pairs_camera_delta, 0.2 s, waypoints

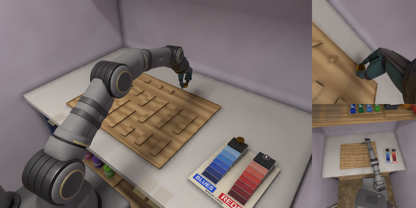R 128 -87 1016, 4 78 62, 65 -49 58, 11, tips 14 22 105, 13 54 106, 6 38 52. Base. Camera 651, -4 -79 -62

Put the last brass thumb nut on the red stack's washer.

position x=+37 y=+38 z=-52 rotation rx=-0.1 ry=+0.0 rz=+0.0 grip=-11 thumb thumb_x=+1 thumb_y=+13 thumb_z=-3 index index_x=+2 index_y=-13 index_z=-4 middle middle_x=+0 middle_y=+0 middle_z=+0 | base forward=+0 left=+0 turn_left=+0.0
